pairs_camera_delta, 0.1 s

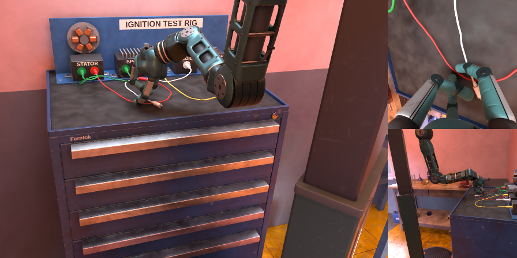R -168 -92 1102, -45 75 49, 87 48 6, 25, tips 0 30 106, 14 8 151, -14 8 151. Base. Camera 1418, 5 -88 -47

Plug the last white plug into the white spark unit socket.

position x=+0 y=+5 z=+2 rotation rx=-0.2 ry=+0.1 rz=-0.3 grip=-2 thumb thumb_x=+0 thumb_y=+0 thumb_z=+0 index index_x=-7 index_y=-4 index_z=+0 middle middle_x=+7 middle_y=-4 middle_z=+0 | base forward=+0 left=+0 turn_left=+0.0
